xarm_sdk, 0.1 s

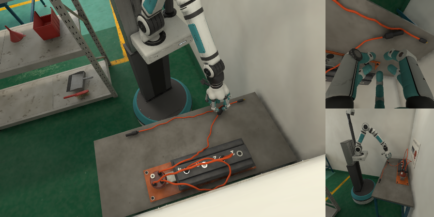R 587 84 950, 34 7 -94, 67 68 29, 41, tips 0 -28 147, 27 -9 147, 16 23 147, -17 23 147, -26 -9 147. Base. Camera 853 -335 1828, -42 16 -89, 52 85 -9
arm.set_servo_cartesian([587.4, 84.3, 950.2, 162.8, 10.6, 132.0])
arm.set_gripper_position(218)
arm.move_thumb(0.0, -28.2, 146.7)
arm.move_index(27.1, -8.8, 146.5)
arm.move_middle(16.4, 22.8, 147.0)
arm.move_ring(-17.0, 22.9, 146.9)
arm.move_little(-26.4, -8.5, 146.7)
base.move(0.0, 0.0, 0.0)

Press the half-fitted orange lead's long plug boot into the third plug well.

arm.set_servo_cartesian([595.8, 96.8, 923.9, 165.3, 12.4, 139.5])
arm.set_gripper_position(219)
arm.move_thumb(0.0, -28.3, 146.7)
arm.move_index(26.8, -8.8, 146.4)
arm.move_middle(16.4, 22.9, 146.9)
arm.move_ring(-16.9, 22.9, 147.0)
arm.move_little(-26.4, -9.1, 146.7)
